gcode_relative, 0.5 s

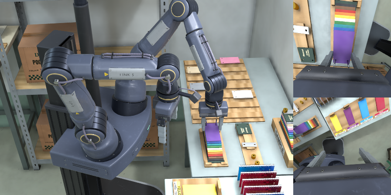R 358 -226 313, 0 0 -100, 0 -100 0, 110. L 439 113 46, 0 0 -100, -94 -33 0, 57. Base. Camera 651 -1148 1170, -29 74 -61, 94 34 -4

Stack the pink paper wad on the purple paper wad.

T2 G91 G1 X0.3 Y-0.1 Z2.4 A0.0 B0.2 C0.1 S72.2
